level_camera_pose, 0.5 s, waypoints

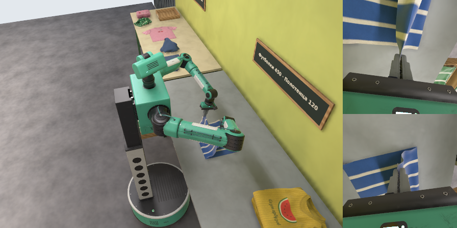R 257 1371 1158, -25 97 -6, -94 -25 -23, 3. L 186 1371 1464, -23 97 -6, -94 -24 -24, 3. Base. Camera 2297, -4 68 74, 100 6 0
R564843539475597494406475477003 L547843616477597494406476476003 B500500500

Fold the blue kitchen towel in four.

R578854543483598496405483476000 L560854619484599496405484475000
